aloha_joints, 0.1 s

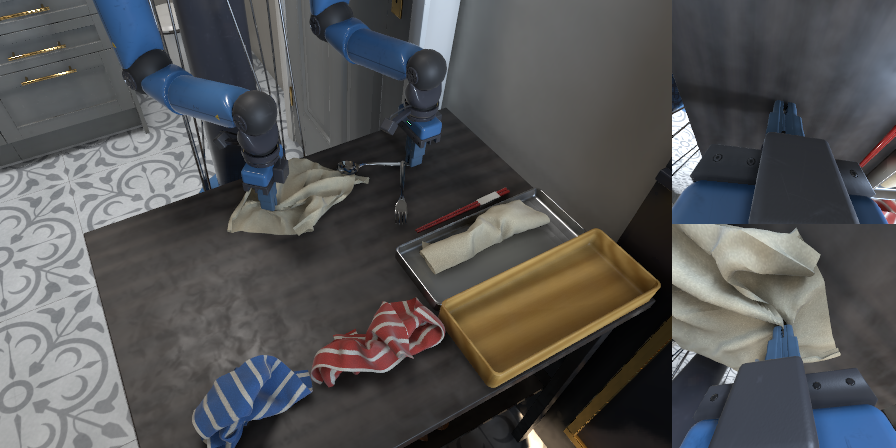R joints -23 -1 106 0 -105 -24, 401 -80 24, 0 0 -100, 73 -68 0, 2. L joints 8 -2 106 0 -103 82, 417 260 14, 0 0 -100, 100 0 0, 5. Torso joints 650. Base. Camera 1104 -284 790, -58 30 -76, 46 89 -1
[0.132, -0.041, 1.845, 0.002, -1.800, 1.435, 0.05, -0.401, -0.012, 1.843, 0.001, -1.833, -0.423, 0.02, 0.650, 0.000, 0.000, 0.000]

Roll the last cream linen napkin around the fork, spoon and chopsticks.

[0.132, -0.041, 1.836, 0.001, -1.795, 1.434, 0.08, -0.354, -0.003, 1.833, 0.001, -1.832, -0.430, 0.04, 0.650, 0.000, 0.000, 0.000]
